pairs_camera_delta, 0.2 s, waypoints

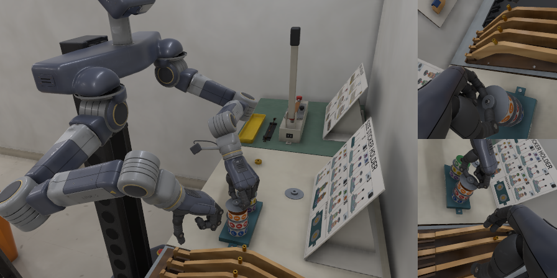R -28 210 735, 5 89 44, 83 -29 48, 65, tips 15 7 125, 24 87 125, 6 87 125, -10 40 66, -21 39 60. L 86 190 926, 5 89 44, -44 -38 81, 9, tips 17 -29 107, 18 -63 108, 6 -44 66, -10 -42 59, -21 -41 53. Base. Camera 697, -5 -89 -45

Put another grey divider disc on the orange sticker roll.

R: position x=+0 y=+0 z=+0 thumb thumb_x=+0 thumb_y=+0 thumb_z=+0 index index_x=+0 index_y=+0 index_z=+0 middle middle_x=+0 middle_y=+0 middle_z=+0 ring ring_x=+0 ring_y=+0 ring_z=+0 little little_x=+0 little_y=+0 little_z=+0 | L: position x=+0 y=+8 z=+4 grip=-3 thumb thumb_x=+0 thumb_y=-1 thumb_z=-1 index index_x=+1 index_y=+4 index_z=-2 middle middle_x=+0 middle_y=+0 middle_z=+0 ring ring_x=+0 ring_y=+0 ring_z=-1 little little_x=+0 little_y=+0 little_z=+0 | base forward=+0 left=+0 turn_left=+0.0
